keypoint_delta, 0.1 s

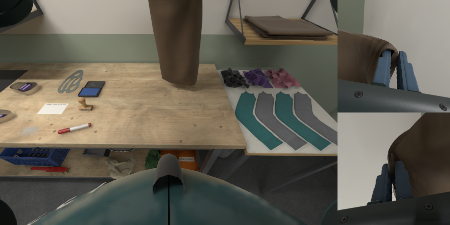R 80 27 646, -3 42 91, -2 91 -42, 7. L -64 16 642, -4 42 91, 5 -91 42, 11. Base. Head 0 49. Camera 1184, 0 75 66, 100 0 0

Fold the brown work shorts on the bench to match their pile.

R500503505500504498501496502 L500503505500506498500496502 B544500500 E501500
